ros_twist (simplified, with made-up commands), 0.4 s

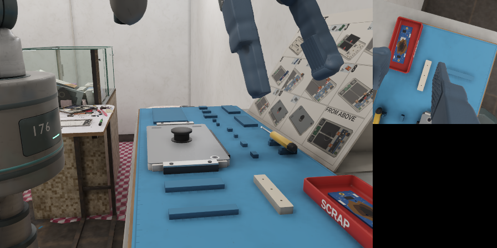R 683 -321 162, 26 -27 -93, -92 -37 -15, 60. Base. Camera 675 -641 203, -21 94 -26, 98 22 0

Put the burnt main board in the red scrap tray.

finished: true
